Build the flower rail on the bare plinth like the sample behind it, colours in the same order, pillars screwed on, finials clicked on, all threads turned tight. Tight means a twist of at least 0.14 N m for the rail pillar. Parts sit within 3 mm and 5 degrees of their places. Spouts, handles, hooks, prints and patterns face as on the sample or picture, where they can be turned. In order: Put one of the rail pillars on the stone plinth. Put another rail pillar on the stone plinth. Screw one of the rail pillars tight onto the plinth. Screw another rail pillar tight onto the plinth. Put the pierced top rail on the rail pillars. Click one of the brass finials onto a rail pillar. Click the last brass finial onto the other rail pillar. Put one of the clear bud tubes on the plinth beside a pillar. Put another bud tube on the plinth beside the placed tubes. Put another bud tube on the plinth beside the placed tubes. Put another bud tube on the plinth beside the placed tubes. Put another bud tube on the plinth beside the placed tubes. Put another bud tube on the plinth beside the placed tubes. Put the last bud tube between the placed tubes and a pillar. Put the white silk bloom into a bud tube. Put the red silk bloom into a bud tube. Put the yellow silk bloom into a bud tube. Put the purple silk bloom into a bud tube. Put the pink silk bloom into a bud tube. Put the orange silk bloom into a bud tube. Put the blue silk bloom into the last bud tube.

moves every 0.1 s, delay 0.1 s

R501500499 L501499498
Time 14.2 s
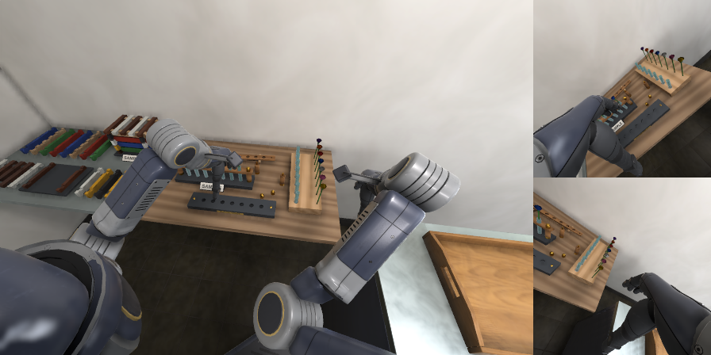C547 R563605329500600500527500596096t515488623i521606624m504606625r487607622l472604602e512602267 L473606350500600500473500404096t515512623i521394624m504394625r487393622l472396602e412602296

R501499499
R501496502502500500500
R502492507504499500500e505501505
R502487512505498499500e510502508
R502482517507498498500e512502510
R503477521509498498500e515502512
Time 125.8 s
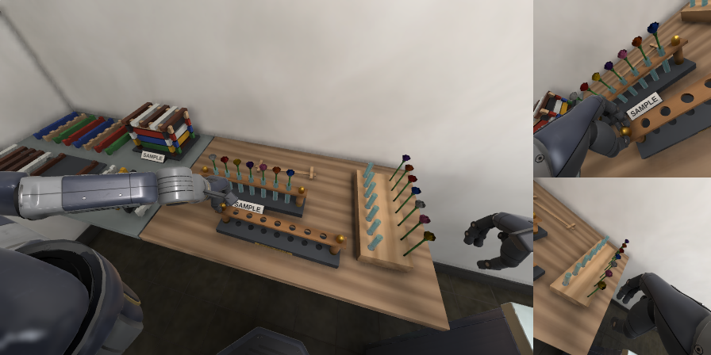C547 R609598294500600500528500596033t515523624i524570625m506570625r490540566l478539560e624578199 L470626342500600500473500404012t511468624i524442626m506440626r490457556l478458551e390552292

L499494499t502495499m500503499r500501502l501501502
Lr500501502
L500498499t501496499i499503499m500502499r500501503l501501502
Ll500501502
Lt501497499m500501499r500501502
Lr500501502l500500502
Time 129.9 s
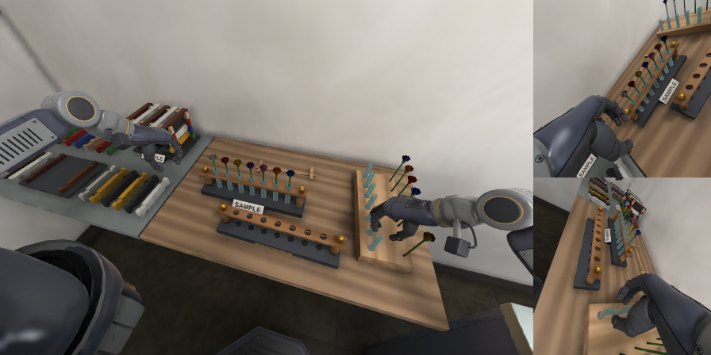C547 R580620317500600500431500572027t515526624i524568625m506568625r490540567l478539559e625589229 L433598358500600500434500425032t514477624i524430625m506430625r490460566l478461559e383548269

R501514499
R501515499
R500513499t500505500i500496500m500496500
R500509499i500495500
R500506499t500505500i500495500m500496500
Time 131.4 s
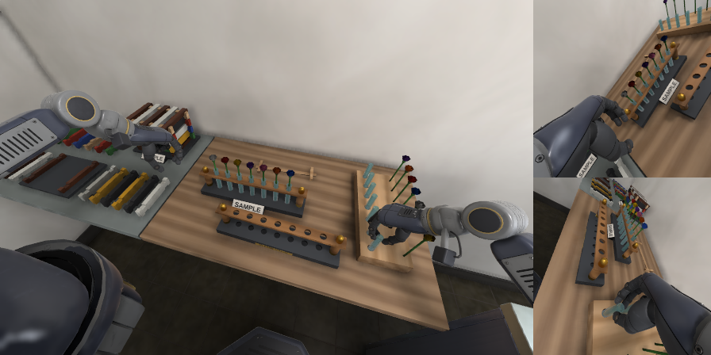C547 R580626317500600500430500572010t515533624i524559625m506558625r490540565l479539559e623592228 L433598358500600500434500425032t514477624i524430625m506430625r490460566l478461559e383548269

R494474502t500504499r500500498e506486511
R483478508500501500500l500500499e505486520
R472482515500502500500e502487530
R462484521500504500500e499487539
R456485523500505500500e495486544
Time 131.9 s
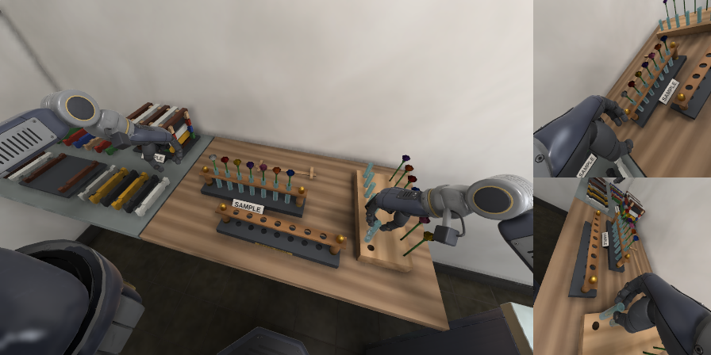C547 R571613322501600500432500573010t515534624i524560626m506559625r490540562l479540557e626583242 L433598358500600500434500424032t514477624i524430625m506430625r490460566l478461559e382548270

R453487522500505501500e490486547
R452488520501505501500e486487546
R451489518501506500500e482487546 L500499498
R450490517501507500500e478486546
R449491514500507500500e473487545
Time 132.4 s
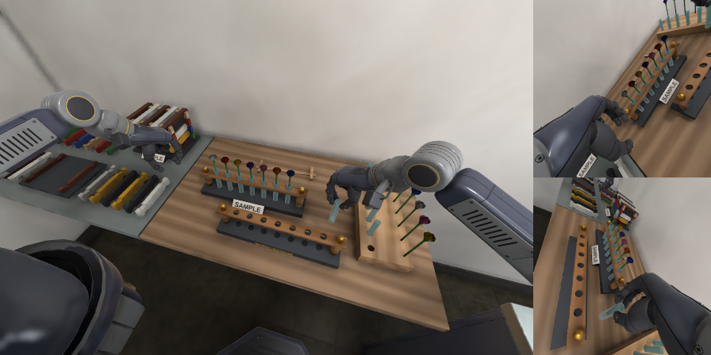C547 R547607332501600500439500579010t515534624i524560626m506559625r490540562l479540557e620576262 L433598358500600500434500424032t514477624i524430625m506430625r490460566l478461559e383548269

R449491512500506501500e469488542
R448492510501506501500e466488539
R448493507501507500500e462488537
R448493505500507500500e459489534
R447494503500506500500e457489530
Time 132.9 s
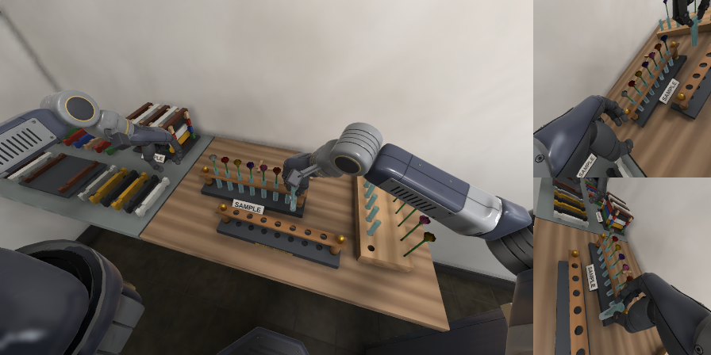C547 R519603339500600500449500586010t514534624i524560626m506559625r490540562l479540557e603569285 L433598358500600500434500425032t514477624i524430625m506430625r490460566l478461559e383548269

R447496500501505501500e453492526
R448496498501505501500e454492521
R452497496500504500500e455492517
R459498496500503500500e460495512
R469500496e471497507
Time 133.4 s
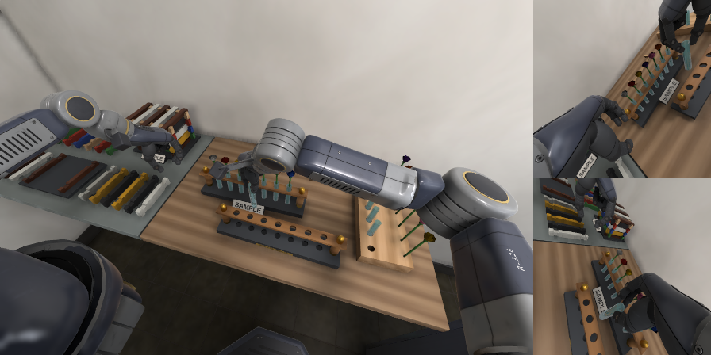C547 R488601340500600499458501591010t514534624i524560626m506559625r490540562l479540557e574563300 L433598358500600500434500425032t514477624i524430625m506430625r490460566l478461559e383548269

R479501497501501500500
R490501497
hold
R502500499500500501500
hold
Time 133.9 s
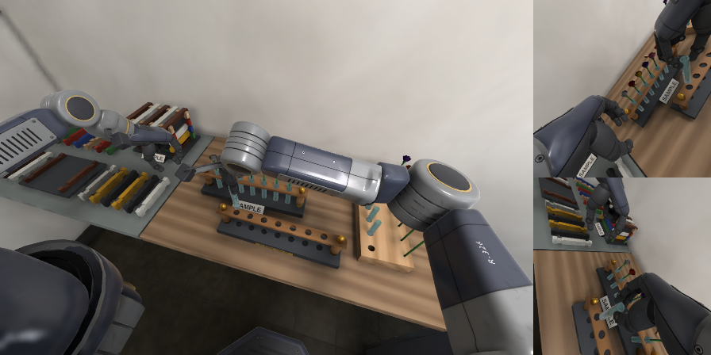C547 R480601339500600500459500591010t514534624i524560626m506559625r490540562l479540557e568563301 L433598358500600500434500425032t514477624i524430625m506430625r490460566l478461559e383548269

hold
R500499498
hold
hold
R502502498500500502500
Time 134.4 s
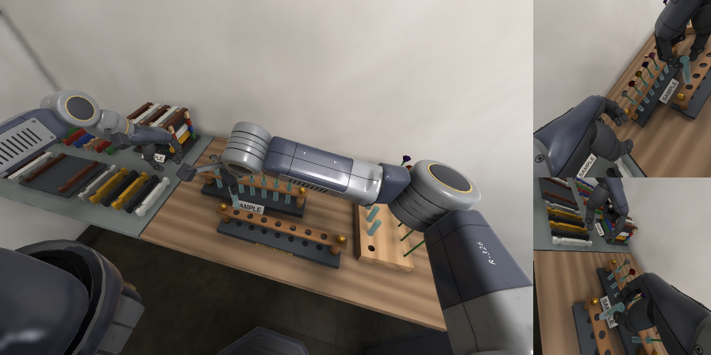C547 R480601339500600500459500591010t514534624i524560626m506559625r490540562l479540557e568563301 L433598358500600500434500424032t514477624i524430625m506430625r490460566l478461559e383548269

R502505498500500504500
R502508498500500504500
R502509498500500503500
R501509498
R500509498
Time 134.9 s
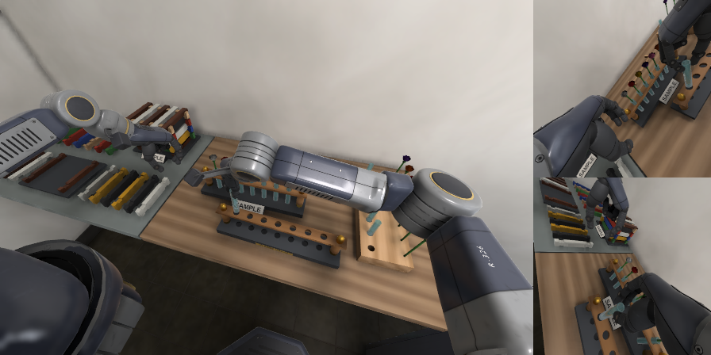C547 R480606338494600499459498591010t514534624i524560626m506559625r490540562l479540557e571567300 L433598358500600500434500425032t514477624i524430625m506430625r490460566l478461559e383548269

R500514498
R501520499
R501527499e500511498
R501531499
R501526499
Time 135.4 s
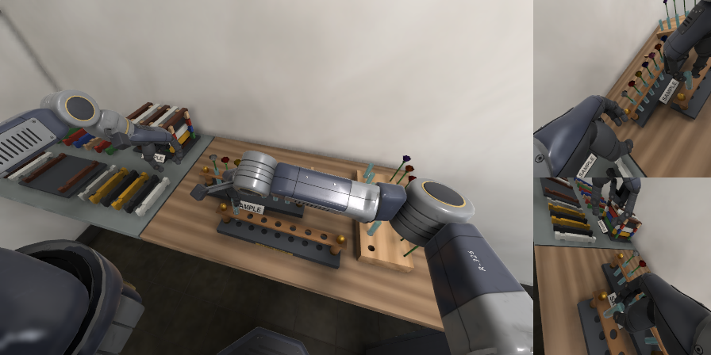C547 R480618338495600499459498591010t514534624i524560626m506559625r490540562l479540557e572573298 L433598358500600500434500424032t514477624i524430625m506430625r490460566l478461559e383548269

R501520499
R501513499
R501508499
R501505499
R501503499
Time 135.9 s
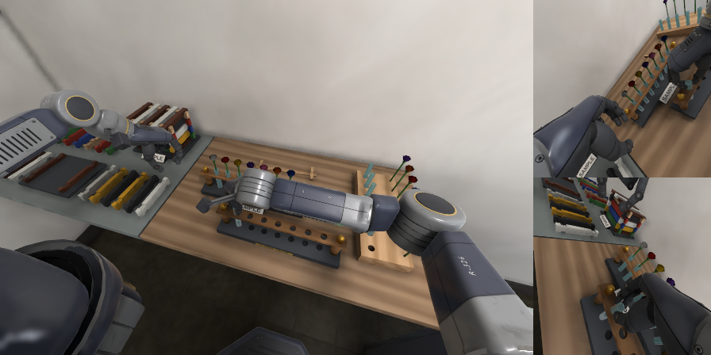C547 R480626338494600499459498591010t514534624i524560626m506559625r490540562l479540557e572578297 L433598358500600500434500425032t514477624i524430625m506430625r490460566l478461559e383548269

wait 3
R500501498t500502500i500498500
Rt500501500i500499500
Rt500499500i500502500m500502500
R501497499t500497500i500503500m500503500
R501489499t500496500i500504500m500505501
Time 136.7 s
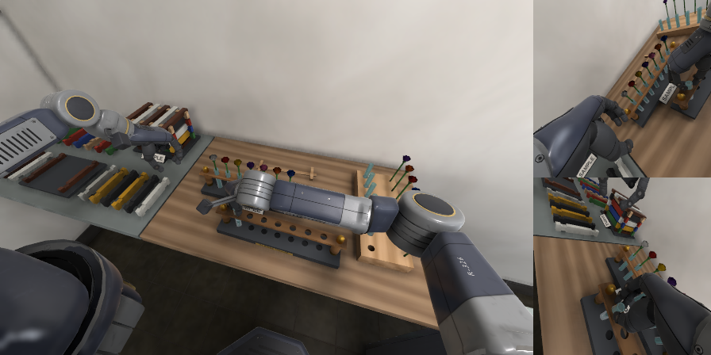C547 R480626338494600499459498591012t514533625i524561626m506559625r490540562l479540557e572578297 L433598358500600500434500425032t514477624i524430625m506430625r490460566l478461559e383548269

R502480499t500493500i500507500m500508501r500500501l500500501e501488503
R511479499r500500502l500500502
R523483499t501498500i500502500m500502500
R537487498500499500500t501500500i500500499m500501500r500500502
R548491497500498499500l500500501e542497486
